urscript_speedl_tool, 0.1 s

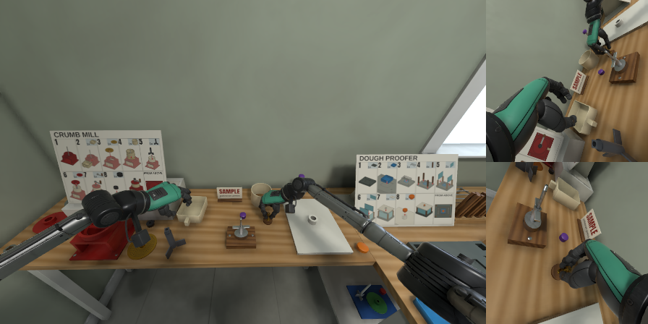R 108 557 451, 1 100 -1, -89 1 46, 5, tips 15 36 124, 24 54 126, 6 58 125, -10 40 64, -21 39 58. L -209 418 370, 1 92 39, -68 29 -67, 35, tips 15 -22 124, 24 -72 125, 6 -72 126, -10 -40 66, -22 -39 59. Base. Camera 596, 0 54 84, 100 0 0

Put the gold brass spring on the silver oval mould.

speedl(in_tool([0.000, 0.004, -0.052, 0.00, 0.00, 0.00]), a=5) # right
rq_move(255) # right
set_thumb([-0.002, 0.009, 0.000]) # right
set_index([0.000, 0.000, 0.000]) # right
set_middle([0.000, 0.000, 0.000]) # right
set_ring([0.000, 0.000, 0.000]) # right
set_little([0.000, 0.000, 0.000]) # right
speedl(in_tool([0.000, 0.000, 0.000, 0.00, 0.00, 0.00]), a=5) # left
rq_move(163) # left
set_thumb([0.000, 0.000, 0.000]) # left
set_index([0.000, 0.000, 0.000]) # left
set_middle([0.000, 0.000, 0.000]) # left
set_ring([0.000, 0.000, 0.000]) # left
set_little([0.000, 0.000, 0.000]) # left
set_base([0.000, 0.000, 0.00])
